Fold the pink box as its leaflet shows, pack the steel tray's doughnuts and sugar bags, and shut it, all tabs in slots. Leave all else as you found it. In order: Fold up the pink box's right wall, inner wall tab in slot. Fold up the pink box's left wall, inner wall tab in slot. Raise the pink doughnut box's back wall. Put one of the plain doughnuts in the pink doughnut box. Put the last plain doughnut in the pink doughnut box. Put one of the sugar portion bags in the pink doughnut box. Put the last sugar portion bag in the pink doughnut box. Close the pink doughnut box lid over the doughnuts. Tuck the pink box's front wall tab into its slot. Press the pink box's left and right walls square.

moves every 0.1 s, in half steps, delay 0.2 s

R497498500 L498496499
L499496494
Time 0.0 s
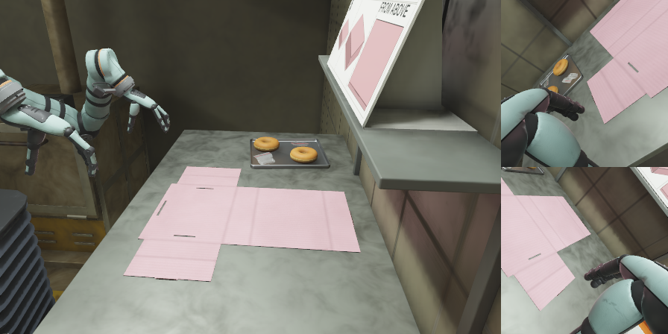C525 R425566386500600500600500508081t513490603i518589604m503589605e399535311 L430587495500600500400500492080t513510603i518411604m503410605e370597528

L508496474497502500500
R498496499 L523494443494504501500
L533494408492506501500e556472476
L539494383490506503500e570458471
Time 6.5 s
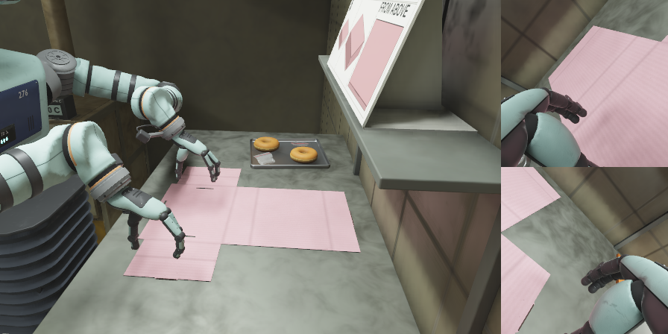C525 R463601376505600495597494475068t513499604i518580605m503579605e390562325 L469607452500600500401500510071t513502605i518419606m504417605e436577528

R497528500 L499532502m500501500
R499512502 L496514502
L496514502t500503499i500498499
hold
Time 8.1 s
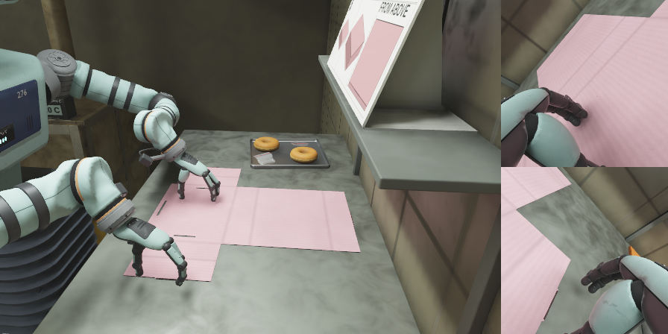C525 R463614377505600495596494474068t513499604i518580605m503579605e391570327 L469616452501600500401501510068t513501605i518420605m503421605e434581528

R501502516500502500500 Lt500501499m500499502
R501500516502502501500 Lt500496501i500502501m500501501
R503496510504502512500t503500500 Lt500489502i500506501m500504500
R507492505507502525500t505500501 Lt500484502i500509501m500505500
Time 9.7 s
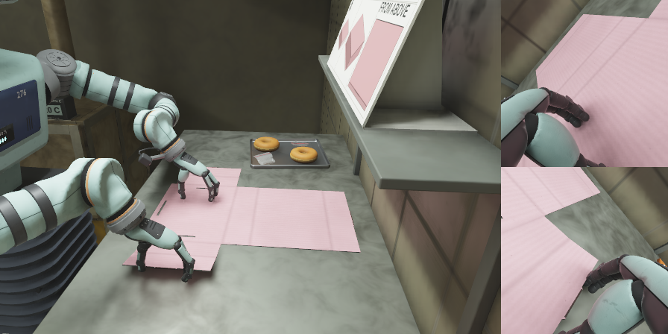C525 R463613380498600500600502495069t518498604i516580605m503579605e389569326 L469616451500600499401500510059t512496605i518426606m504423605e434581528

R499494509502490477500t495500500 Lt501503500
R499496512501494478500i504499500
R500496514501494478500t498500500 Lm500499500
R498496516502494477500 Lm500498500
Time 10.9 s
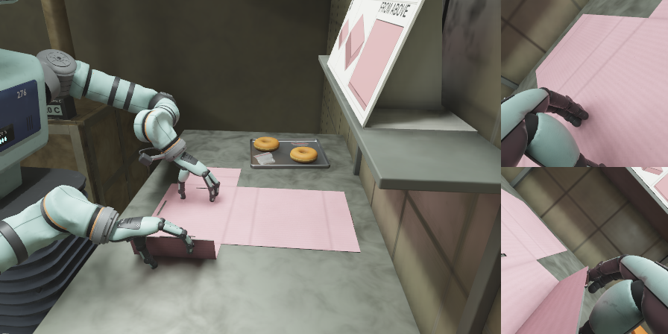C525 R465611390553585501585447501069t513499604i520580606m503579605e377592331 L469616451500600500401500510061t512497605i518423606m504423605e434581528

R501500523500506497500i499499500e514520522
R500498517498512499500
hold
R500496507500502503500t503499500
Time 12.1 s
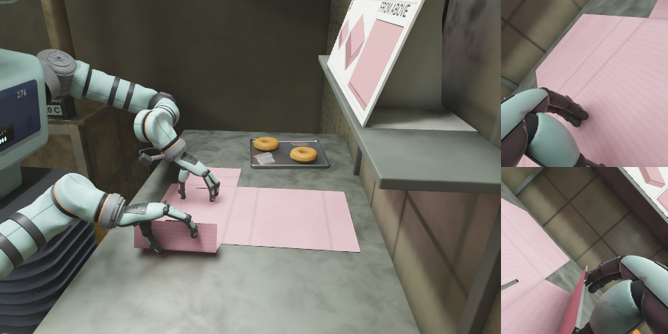C525 R466608397550587503586450506067t510500604i517579605m503579605e383590333 L469616451500600500401500510061t512497605i518423606m504423605e434581528

R502490518500482514500i501500501
R502492518498484516500
R503492520497486515500
R505492518496486517500t506499500i500498500
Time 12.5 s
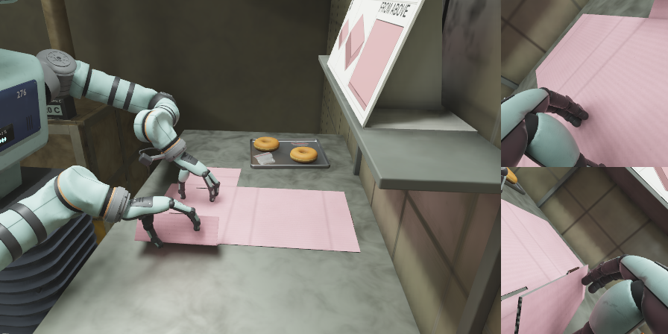C525 R466606400541591508589458519070t513498604i518581605m503579605e387583330 L469616451500600500401500510061t512497605i518423606m504423605e434581528

R505496521494488523500t505500500
R504500525493492527500t504501501
R502500518495496518500i500497500
Rt502502501
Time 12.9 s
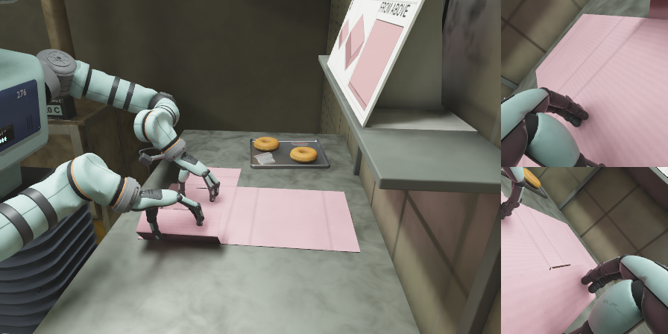C525 R467606404526596508592472529071t515497604i518581605m503579605e395577332 L469616451500600500401500510061t512497605i518423606m504423605e434581528

Rt500501500i500499500
Rt498507500i499497500m500497500
R502500504499498502500t498514501i499493501m500494500
R502502514499490504500t499516501i499490501
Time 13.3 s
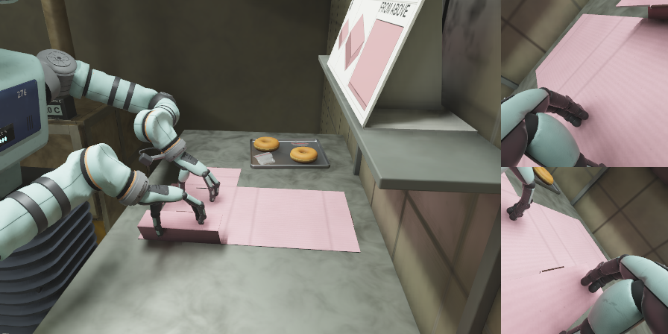C525 R467606405521598507593478530069t515498605i518579605m503580605e396576333 L469616451500600500401500510061t512497605i518423606m504423605e434581528

R501504523497484508500t500509500i500495500m500496500
R501506523493494517500t500501500i500501500m500498501
R502506521491506523500t500496500i500505500m500499501
R502506514491510523500t501494500i500505500m500500501
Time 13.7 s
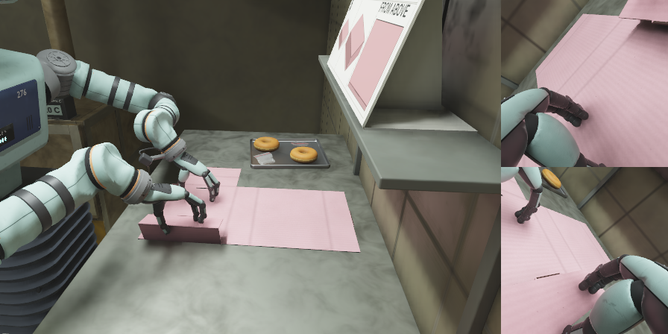C525 R467606408516598506591483537051t512511605i517571606m503578605e400574335 L469616451500600500401500510061t512497605i518423606m504423605e434581528

R501506508492510521500t502495500
R500506503493512520500t502495500i500502500
R501504498494514515500i500502500m500500499
R502502501496510509500t502497499
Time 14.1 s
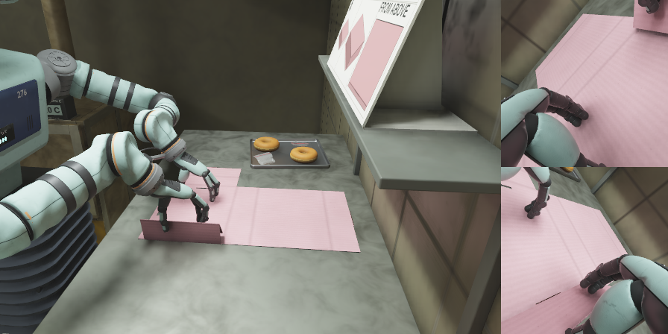C525 R467608410500600500595500531060t511505605i517576606m504579606e407571340 L469616452500600500401500510061t512497605i518423606m504423605e434581528

R501502506498506506500t502502500i500499500m500499500
R500500507t502507500i500495500m499497500
R500500507t502505501i500497500
Rt502501500i501500500m499498500
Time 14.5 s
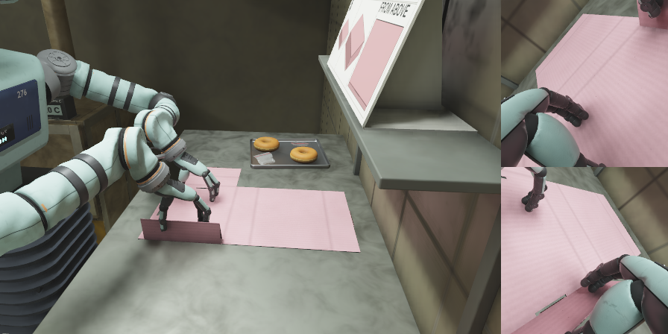C525 R467609410493600498596508525062t511503605i517577606m504579605e409570342 L469616452500600500401500510061t512497605i518423606m504423605e434581528

R502500504500500500500t503499500i500502500
R502498504500492500500t503498500i500503500m500500501
R503496502500482500500
R502496501499478502500t503496500i500504499m500502500
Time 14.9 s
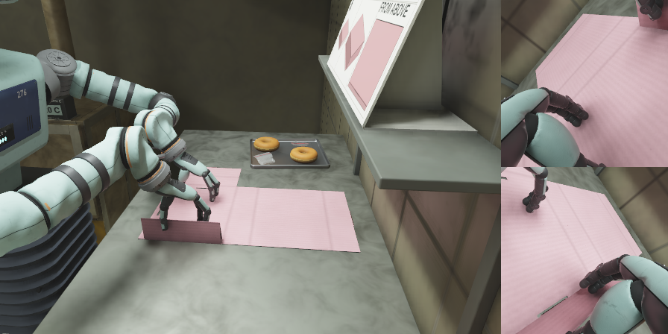C525 R467609411492600498596508527061t509503605i518576606m504578605e409570342 L469616451500600500401500510061t512497605i518423606m504423605e434581528

R503494500499480502500t502496500
R502496501500488500500
R502498501t500499500
hold
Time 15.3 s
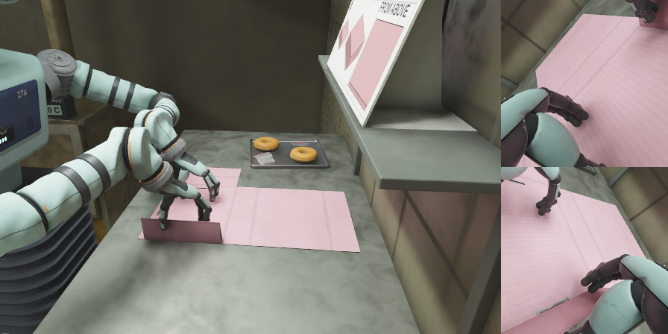C525 R468608410492600497591509541068t513500605i518579605m504579605e409570341 L469616452500600500401500510061t512497605i518423606m504423605e434581528

hold
hold
hold
R499500502
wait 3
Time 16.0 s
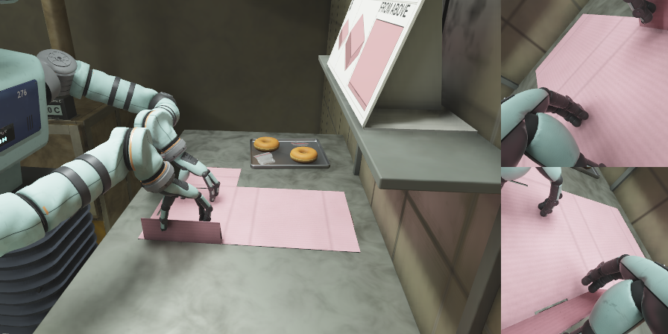C525 R468608411492600497591508541069t513499605i518580605m504580605e409570341 L469616452500600500401500510061t512497605i518423606m504423605e434581528

R500476503 L498484510501496498500
R499450504500498500500 L500456524501494498500
R496436519501484498500 L504448557502494497500t500502500i500499500
R492436536501466498500 L504460588502492497500
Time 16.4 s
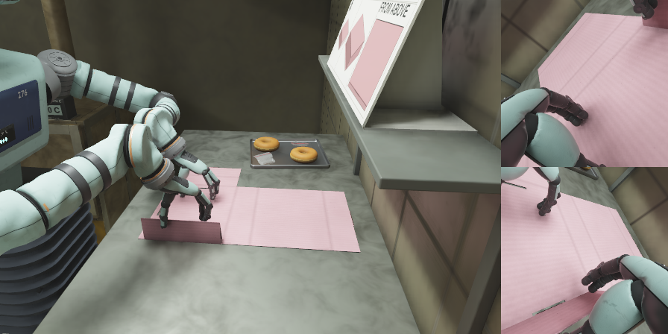C525 R468604411492600497591509542069t513499605i518580605m504580605e409567341 L469612454500600500400500508065t512499605i518422606m504421605e434579530

R489454558502452497500 L505476604502492497500
R488480572505444496500 L507486608502492497500
R490508574505440496500 L510490607502492497500
R491528565505438496500 L511492606502492497500
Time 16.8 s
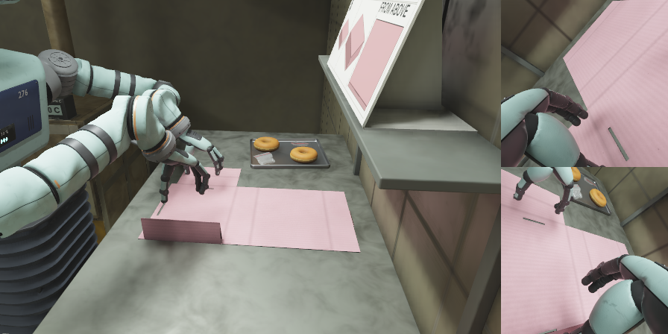C525 R466594422496600497572506570069t513499605i518580605m504580605e414565346 L471607475504600501400503502067t512500605i518421606m504421605e428574547

R493552544505438496500 L511496606504492498500
R495566521505442496500 L507502601504492498500
R495560507504452498500 L504518571501494498500
R496544499504464498500 L502530538501496498500
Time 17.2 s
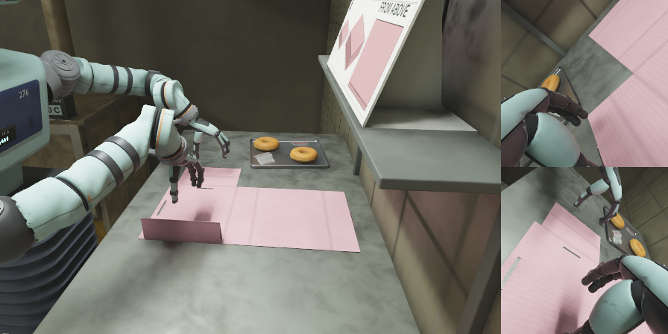C525 R466605433499600499533501594069t513499605i518580605m504580605e417575354 L474606498505600503400505497067t512500605i518421606m504421605e416569564

R500524497501480498500 L501524516
R500508497501494498500
hold
R497496498500500500500
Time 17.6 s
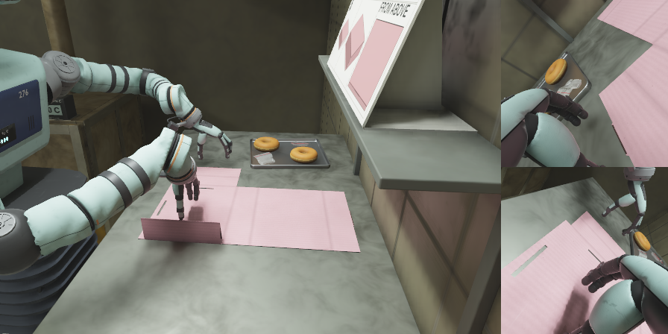C525 R466612433500600500516500599069t513499605i518580605m504580605e416579356 L475611504506600504400506495067t512500605i518421606m504421605e412570567

hold
hold
hold
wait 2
R497496498
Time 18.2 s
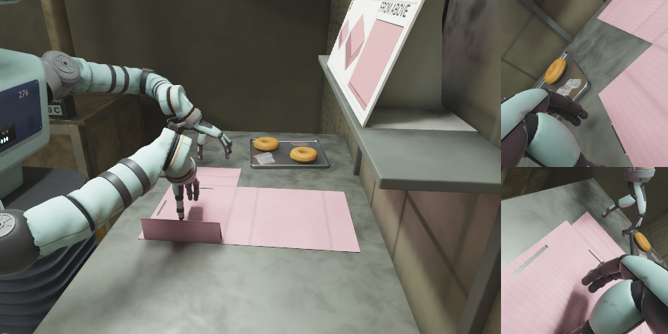C525 R466611433500600500516500599069t513499605i518580605m504580605e416579356 L475611504506600504400506495067t512500605i518421606m504421605e412570567

L500498497
R497498498
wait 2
R498510499 L495516497500496500500
R497524500 L495534494500494500500
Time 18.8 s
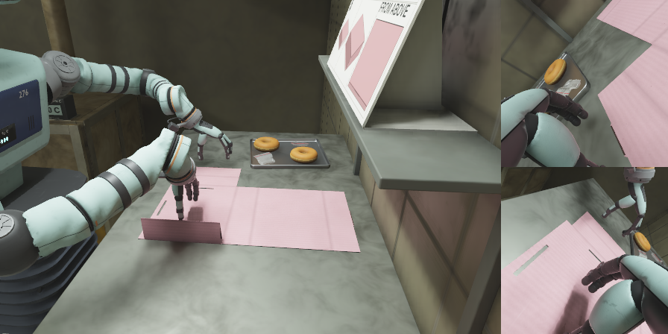C525 R465612433500600500516500599069t513499605i518580605m504580605e416579356 L475611503506600504400506495067t512500605i518421606m504421605e413570566

R496528499 L497524490501496498500
R497526498 L498506486
R498516499 L496500485500498500500t502500500
R498514499497500500500 L498500486499498502500
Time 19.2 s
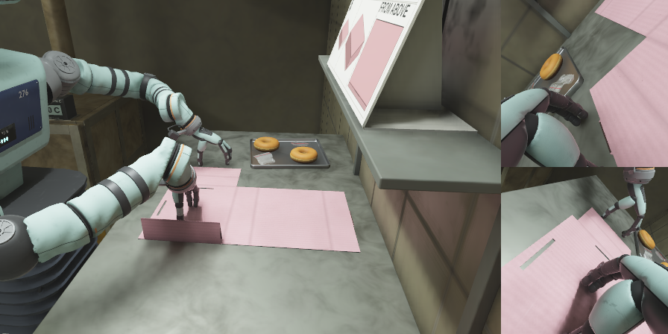C525 R465616433500600501516499599069t512499605i518580605m504579605e415582356 L475616502506600504401506492067t510501605i518421606m504421605e413574564

Rt501501500 L504496491498498513500t503500500
L506490492497498525500t506501500
Rt501502500m500501502 L507486493495498531500t507501500
L505486493495498531500t509501500
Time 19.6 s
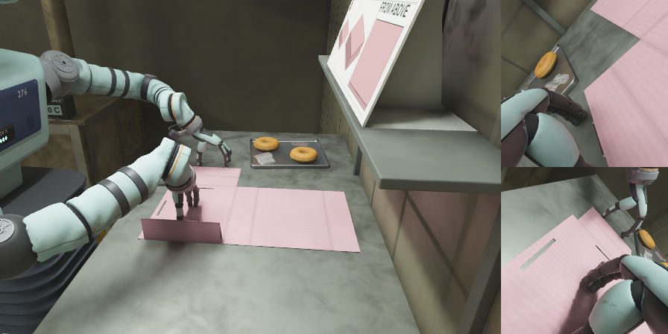C525 R465616433501600500516500599069t512498604i518580605m503579604e415582357 L475616500496600503400497491067t507500604i518421606m504421605e417573562

Rt501503500 L503488492493508520500t510501500
Rm500502502 L501492491494518505500t511501500
Rt501504500 L497492493495518494500t512500500
L495492497496518488500
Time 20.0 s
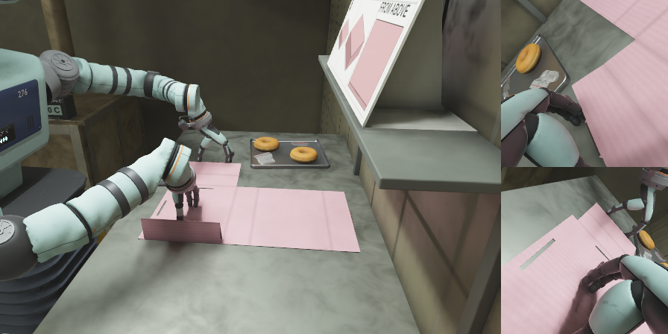C525 R465616433501600501516499599070t512497604i518580605m504579604e415582356 L475614500482598501402482498068t509502604i517421606m504421605e419571561

Rm500503502 L497492498498518486500t510500500
Rt501504501 L497492498499518484500
L496492495499516480500t506500501i503500500
Rm500503502 L495492494497514476500t503499501i503500499
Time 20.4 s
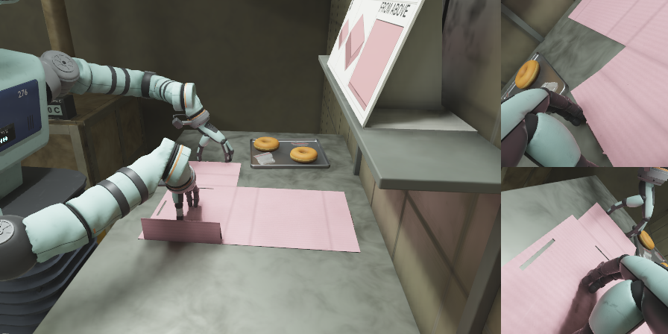C525 R465616433501600501516499599068t513499604i518580605m504579605e415582356 L475613500492600501401491511068t517501604i516421606m504421605e414572565

R498514496m500504502 L495494494496514475500t501499501
L496494492495514477500t499499500
L497496490495510477500t495500500i504500500
L496496488495508477500t494500500i504500501
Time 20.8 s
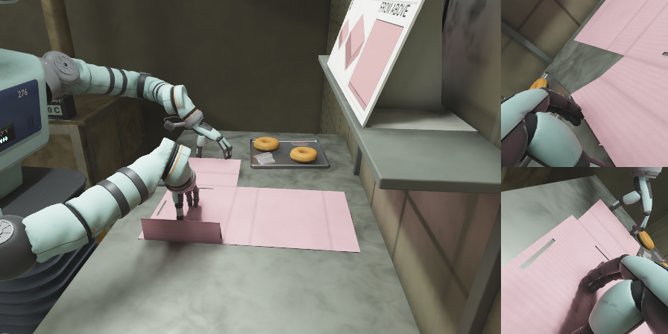C525 R465616433501600501516499599068t513499604i518580605m504579605e415582356 L475612500509600498402509520067t519501605i516420604m504421605e408574569

L495496487495506479500
Rm499504502 L496496485496506478500i505500501
L498496482495504472500i504501501
Rm499504502 L496496478493502468500i504502501
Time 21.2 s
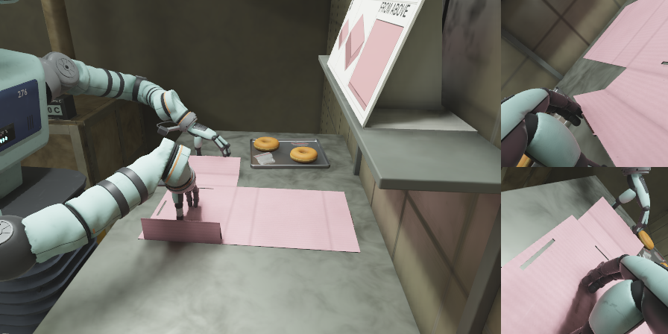C525 R465616433501600501516499599068t513499605i518580605m504579605e415582356 L475612498526596494406527523068t513501605i518419605m504421605e403578570

L495494472493500468500
L496496468494498471500i501503500
Rm500504501 L497498463496496475500
L498500464497494480500
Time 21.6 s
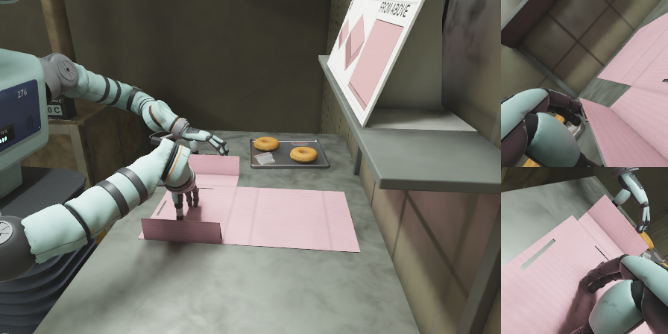C525 R465616433501600501516498599068t513500605i518580605m503579606e415582356 L475611493547588489415548520068t513501605i520420606m504421605e398589567

L499500467498496486500i499502500
L496498470499498492500i499501500
Rt501501500 L498500479500494497500
L498500486500490500500i499500500
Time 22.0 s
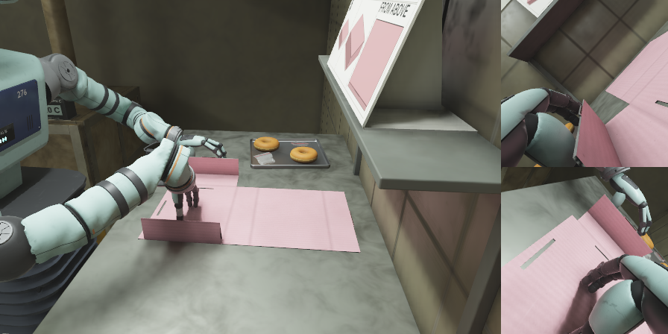C525 R465616433501600501516499599068t513500605i518580605m504580606e415582356 L474611486556582489420557516067t513501605i519422605m504421605e398599560

L499498492500492500500
L500496493499498502500
Rm499505501 L499492494501500506500t506501500
L499490494501500508500t508501500i500499500
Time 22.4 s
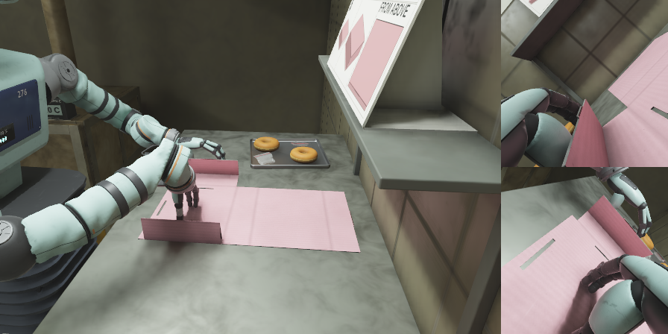C525 R465616433501600501516499599068t513499604i518580605m504579605e415582356 L474611484556582492419557512067t507501604i518421605m504421605e398602557

L499488494501508508500t509501500
L499486492500516507500t510501500
Rt501501501 L501486488501520508500t510502500
L500488486502520511500t510502500
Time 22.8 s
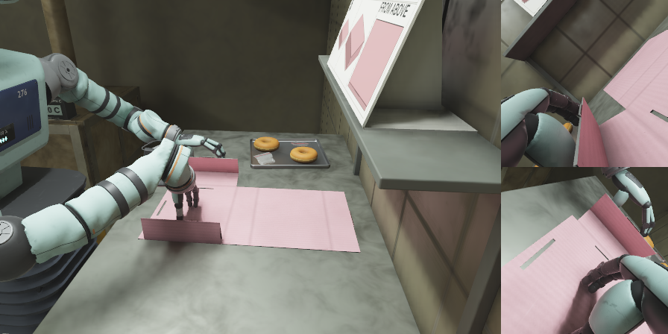C525 R465616433501600501516499599068t513500604i518580605m503579605e415582356 L474609483552585490417553518066t509499604i517420605m504421605e401599558

L499490484502520511500
L500490483502520511500t510502500i501501501e524458514
L500490483502518514500e527460510
Rm500506500 L500492483504514515500e528466502
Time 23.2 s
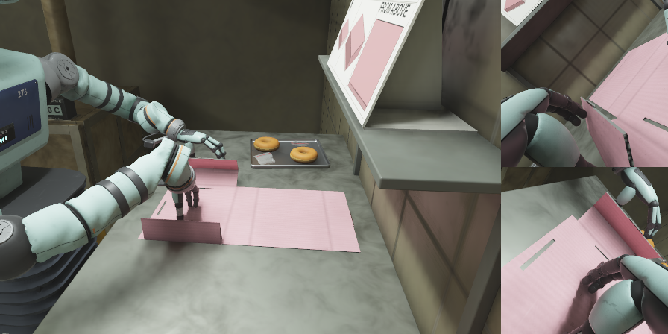C525 R465616433501600501516499599068t512500605i518580605m503579605e415582356 L474607481543589485417546532068t513501604i517419605m504421605e405590562

L502492484506514516500e528470498
Rt502500499 L503494482506514516500t504501500i500503500e529470494
L502498480509510521500t502501500
L502498477513508524500t501500500
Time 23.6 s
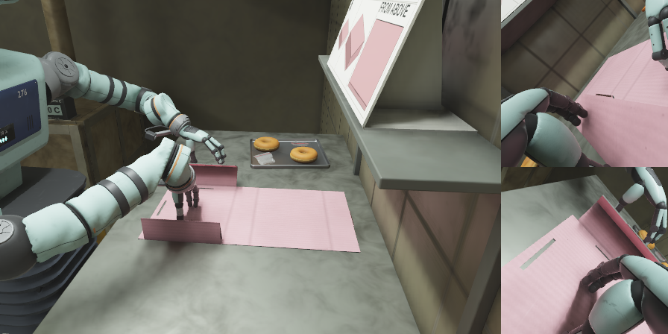C525 R465616433501600500516500599068t513500605i518580605m504580605e415582356 L474606477531594484417535543069t518502604i518419606m504421605e411583562

L499500484508506516500t499499500
Rm499505502 Lt498499500
Lt497499501
Lt497499500i500500499
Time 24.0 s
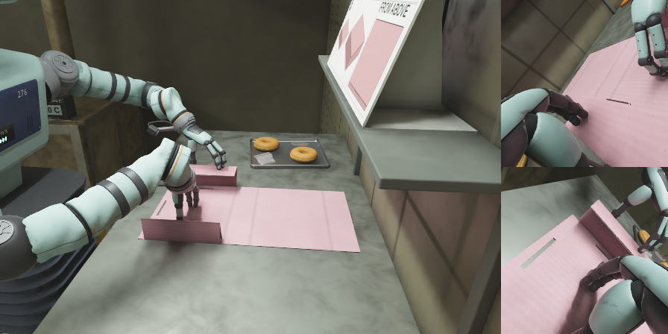C525 R465616433501600500516499599068t513500604i518580605m504580604e415582356 L473606474520597489415523548068t517502604i518421606m503420605e417579559

Lt497499500m500501501
L501498498i500499500
Rt501499500 L501500496500502503500
L498502486504510505500
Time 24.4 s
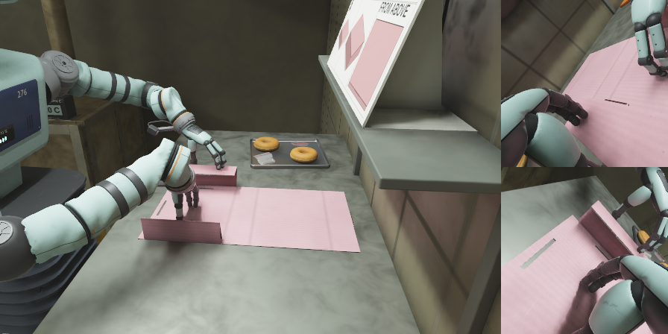C525 R465616433501600501516499599068t513500604i518580605m503580605e415582356 L473606474520597489415523548067t513501605i518421605m503420605e417579558

Rt501499501 L496504478506516509500
L499506477508506516500m501501500
L500508483512494521500
L501508488514490522500
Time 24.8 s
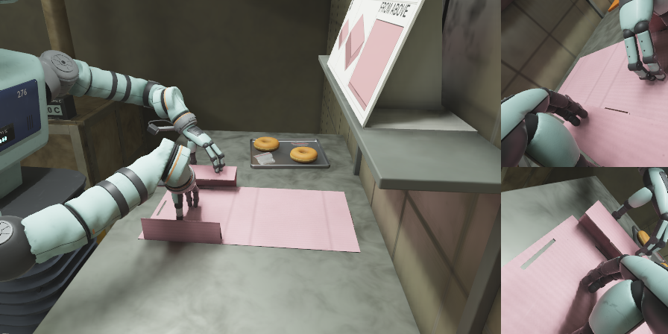C525 R465616433501600501516499599068t513500605i518580605m503579605e415582356 L473606471513599492417515554068t512501604i518420605m503420605e421578555

L502506494511490520500m501502500
L501506498509488519500
L502504501507486515500
Rt501498499 L500502500506490509500m499502500
